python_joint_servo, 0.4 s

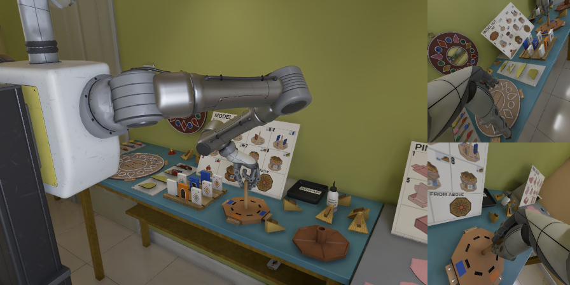R joints 76 54 -109 121 50 -91 159, 565 -266 112, 1 0 -100, 44 -90 0, 6, tips 16 38 134, 25 56 134, 7 64 137, -12 46 60. L joints 99 101 -135 130 56 -14 30, 498 403 222, 0 0 -100, -82 57 -1, 104, tips 9 10 133, 25 -112 135, 6 -113 135, -11 -113 131. Torso joints 773. Base. Camera -396 -704 650, 81 48 -33, 50 -86 -3
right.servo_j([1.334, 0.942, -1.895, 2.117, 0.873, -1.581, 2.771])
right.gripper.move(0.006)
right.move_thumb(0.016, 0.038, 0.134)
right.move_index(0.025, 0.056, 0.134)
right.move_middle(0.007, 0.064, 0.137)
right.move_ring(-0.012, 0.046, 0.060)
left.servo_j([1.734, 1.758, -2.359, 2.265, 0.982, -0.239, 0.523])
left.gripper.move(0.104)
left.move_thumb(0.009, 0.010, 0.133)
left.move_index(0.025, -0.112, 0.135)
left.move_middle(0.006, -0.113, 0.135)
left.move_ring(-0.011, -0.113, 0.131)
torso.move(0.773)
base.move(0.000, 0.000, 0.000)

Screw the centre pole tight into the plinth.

right.servo_j([1.332, 0.941, -1.897, 2.118, 0.875, -1.581, 2.770])
right.gripper.move(0.026)
right.move_thumb(0.010, 0.017, 0.137)
right.move_index(0.023, 0.091, 0.140)
right.move_middle(0.005, 0.043, 0.105)
right.move_ring(-0.011, 0.045, 0.064)
left.servo_j([1.735, 1.758, -2.360, 2.264, 0.985, -0.238, 0.521])
